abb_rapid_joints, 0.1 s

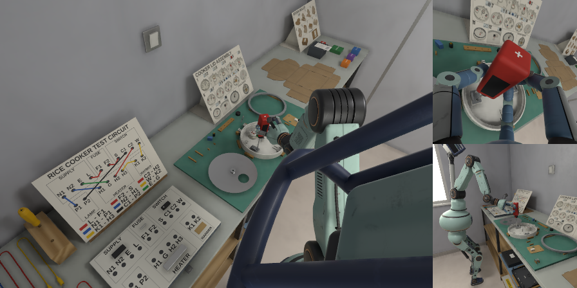R joints 53 33 123 -25 -52 104, 410 -461 197, 76 -53 -38, -57 -82 1, 35, tips 0 -37 147, 13 16 142, -13 15 142. Torso joints 283. Base. Camera 106 337 967, 39 -54 -74, -79 -62 4
MoveAbsJ [53.3,32.7,123.2,-24.9,-51.6,104.4], vmax, fine, tool0;
g_MoveTo 35.3;
Set_thumb [0.0,-37.3,147.1];
Set_index [13.2,15.5,142.1];
Set_middle [-12.7,14.6,141.9];
Set_torso [282.8];
Set_base [0.0,0.0,0.0];

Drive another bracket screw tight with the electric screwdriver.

MoveAbsJ [53.8,32.0,123.0,-26.6,-51.1,105.2], vmax, fine, tool0;
g_MoveTo 20.6;
Set_thumb [0.0,-15.7,141.0];
Set_index [8.3,4.9,138.1];
Set_middle [-8.2,2.6,137.5];
Set_base [0.0,-0.1,0.0];
